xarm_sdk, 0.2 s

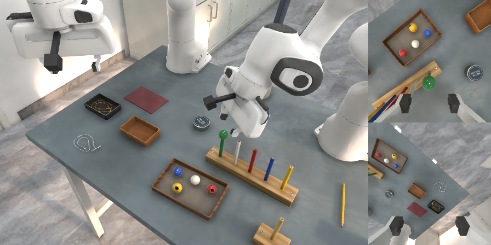R 637 -157 359, 0 4 -100, 71 -70 -3, 80. L 375 107 163, 30 -16 -94, -48 -88 0, 56. Camera 879 391 717, -53 -48 -70, -67 74 0
right.set_servo_cartesian([637.4, -156.9, 359.3, -178.4, -1.6, 45.4])
right.set_gripper_position(850)
left.set_servo_cartesian([375.1, 107.0, 163.3, -179.8, -19.7, -28.6])
left.set_gripper_position(595)

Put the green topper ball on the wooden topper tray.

left.set_servo_cartesian([383.6, 104.7, 143.2, -179.9, -19.7, -28.6])
